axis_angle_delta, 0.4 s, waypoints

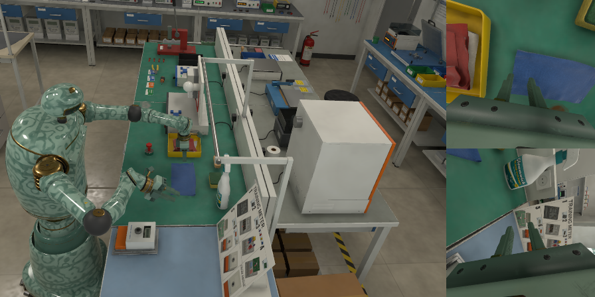R 576 -200 970, 87 0 -50, 50 -2 87, 30. L 637 223 858, 4 -8 -100, -1 -100 8, 30. Base. Camera 533 -1404 2107, 15 80 -58, 99 -12 9

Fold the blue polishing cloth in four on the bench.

right position: 0.0 0.0 0.0
left position: -0.3 -5.8 1.7; rotation: 0.90 0.43 -0.03 3.1; gripper: 3.6
base: 0.0 0.0 0.0
